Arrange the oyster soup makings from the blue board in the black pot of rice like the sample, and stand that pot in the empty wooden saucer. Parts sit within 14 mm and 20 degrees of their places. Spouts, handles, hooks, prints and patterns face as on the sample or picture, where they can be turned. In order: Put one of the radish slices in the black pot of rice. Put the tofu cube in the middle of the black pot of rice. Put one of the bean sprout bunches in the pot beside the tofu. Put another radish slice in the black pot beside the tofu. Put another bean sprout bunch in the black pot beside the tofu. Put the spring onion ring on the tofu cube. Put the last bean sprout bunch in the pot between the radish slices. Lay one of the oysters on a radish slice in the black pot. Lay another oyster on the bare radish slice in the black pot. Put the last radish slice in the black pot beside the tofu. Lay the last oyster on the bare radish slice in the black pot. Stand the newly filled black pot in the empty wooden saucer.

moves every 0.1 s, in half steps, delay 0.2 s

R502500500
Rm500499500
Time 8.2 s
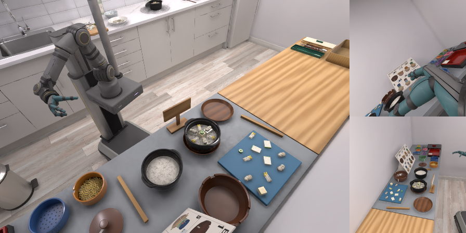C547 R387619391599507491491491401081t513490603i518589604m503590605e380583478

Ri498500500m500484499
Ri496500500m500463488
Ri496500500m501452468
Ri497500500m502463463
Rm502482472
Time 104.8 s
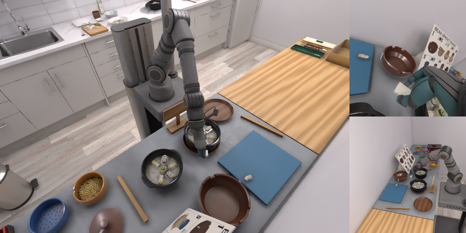C547 R521651347517598499493501400014t513520604i513556605m506537559e502559436

R392490471500474500500e430496475
R383488469498472500500e442502473
R373488466498470500500
R366492465498468500500
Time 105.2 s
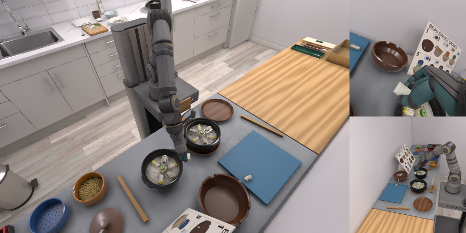C547 R506650343517598502505501400014t513520605i513556605m506537559e486557431

R371506466500470500500
R381532469500472500500
R406558478500478500500
R444574487500486500500
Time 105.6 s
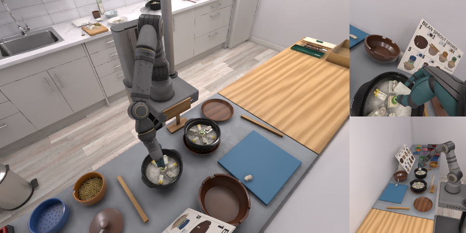C547 R484649338517598504523500403014t513520605i513556605m506537559e479559424

R477572495
R498556500
R502538502
hold
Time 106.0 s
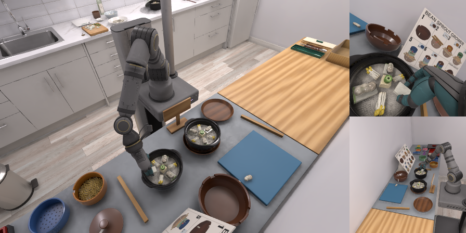C547 R471660335517598506533500406014t513520605i513556605m506537559e473565413

hold
hold
R500500500500498500500
hold
hold
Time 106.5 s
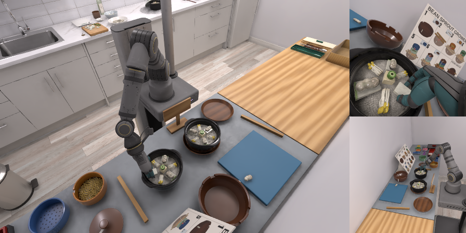C547 R472664335517598506533500406014t513520605i513556605m506537559e472567411

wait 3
R502500500
hold
hold
R502500500t500502500i500499500
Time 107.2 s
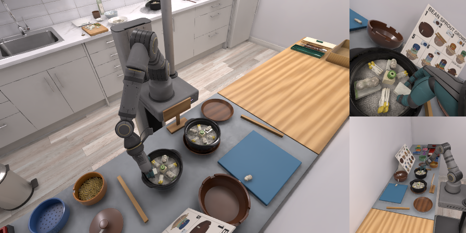C547 R472664335517598506534500406014t513520605i513556605m506537559e472567411

Rt500501500i500499500
Rt500499500i500501500
R500492498t500498500i500502500
R500474498t500497500i500503500
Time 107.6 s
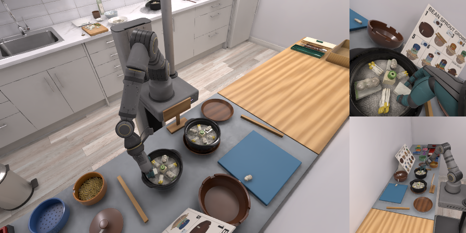C547 R472665335517598506534500406015t513520605i513557605m506537559e472567411

R506454499498500502500t500497500i500503500
R528436498497500506500t500497500i500505500m500500502
R556428499497500510500m500500503
R588442497494498515500
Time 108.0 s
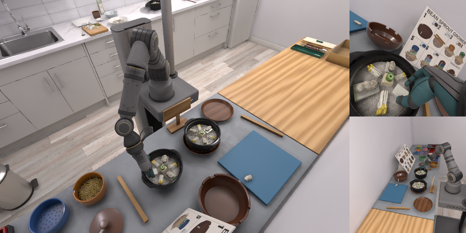C547 R472661335516598506534500406018t513517605i513559605m506537559e473565413

R612468496492498519500
R626490494491496523500
R632502493491496525500m499500501
R632506495491496525500
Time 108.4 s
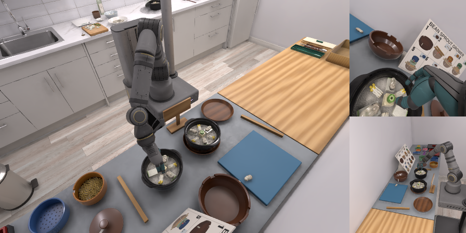C547 R482652335510599504534500406022t513515605i513563605m506537561e479560420

R632508495489498526500
R632508495489498524500
R634508495489498524500
R634508495489496524500
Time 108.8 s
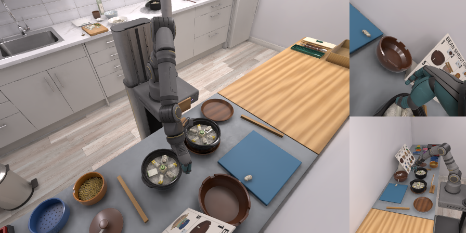C547 R506652333493600498536501407022t513515605i513563605m505537562e491561422

R634508495489496526500
R634506495489496524500
R633508497489496524500e616592538
R633508497487496524500e601600532
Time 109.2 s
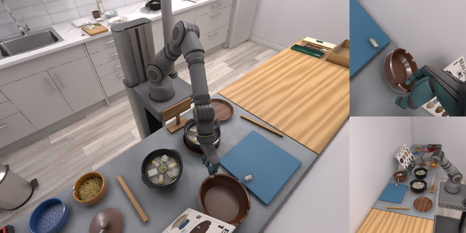C547 R529654332478597492538501407022t513515605i513563605m505537562e513569426

R631512497487496524500
R628524496489496524500
R618538495489498522500
R592556496492498517500
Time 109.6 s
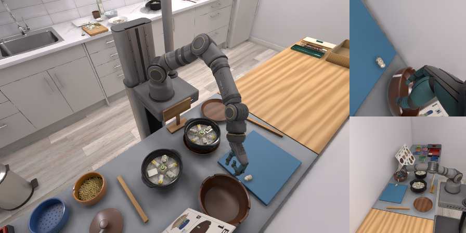C547 R551655331464592485540500408022t513515605i513563605m505537562e531585432

R561564500
R530548498
hold
hold
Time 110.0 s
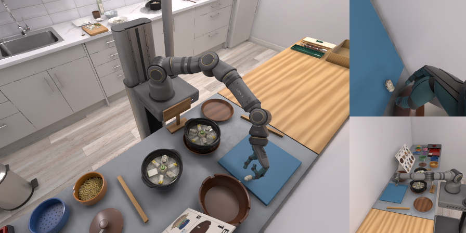C547 R568663330454587480540500408022t513515605i513563605m505537562e538603429

hold
hold
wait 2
R498498498
hold
